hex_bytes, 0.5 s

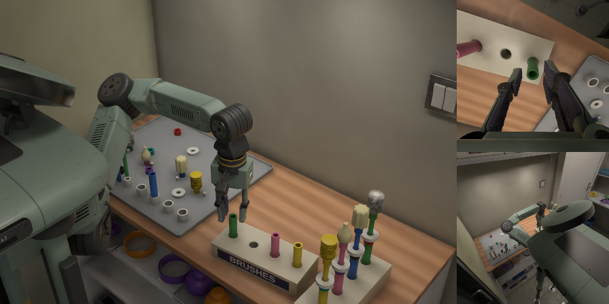R -5 879 1025, 0 100 0, -95 0 31, 35. Base. Camera 993, -1 57 82, 100 2 0

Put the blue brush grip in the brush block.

69AB9D655800800800B65800800800
